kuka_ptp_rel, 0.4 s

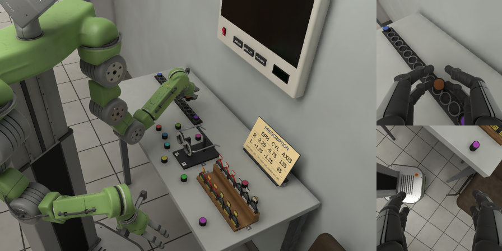R joints -15 -35 63 90 142 142 139, 384 -41 105, 4 31 -95, 99 12 9, 126, tips 18 -74 147, 18 74 147, -18 74 147, -18 -74 147. L joints 79 -1 17 100 11 -92 140, 111 724 91, -16 65 -74, 97 24 1, 20, tips 18 18 147, 18 -18 146, -18 -19 147, -18 19 147. Torso joints 712. Base. Camera 812 -545 1100, -37 67 -64, 86 50 3

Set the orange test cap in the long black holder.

R: PTP_REL {A1 0.09, A2 -0.01, A3 0.00, A4 -0.01, A5 0.04, A6 0.00, A7 -0.08}
L: PTP_REL {A1 5.15, A2 4.28, A3 -2.57, A4 -6.99, A5 -4.43, A6 6.14, A7 0.86}
L: GRIP(20.1)
L: SET_middle({middle_x 0.0, middle_y 1.1, middle_z 0.0})
L: SET_ring({ring_x 0.0, ring_y -1.1, ring_z 0.0})
